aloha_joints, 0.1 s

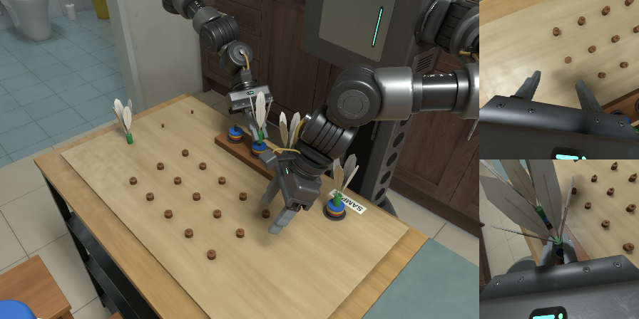R joints 90 27 -104 121 -29 -18 -83, 464 27 87, 19 72 -67, 96 -26 -1, 15. L joints 102 41 -107 101 -58 -5 -61, 617 247 95, 36 -21 -91, -50 -87 0, 70. Torso joints 615. Base. Camera 969 605 648, -47 -61 -64, -80 61 0
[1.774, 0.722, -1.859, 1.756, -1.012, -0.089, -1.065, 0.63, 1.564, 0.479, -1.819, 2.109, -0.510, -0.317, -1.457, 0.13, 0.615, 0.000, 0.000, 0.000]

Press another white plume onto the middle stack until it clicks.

[1.772, 0.722, -1.859, 1.756, -1.011, -0.090, -1.066, 0.63, 1.564, 0.475, -1.845, 2.103, -0.483, -0.320, -1.469, 0.00, 0.616, 0.000, 0.000, 0.000]
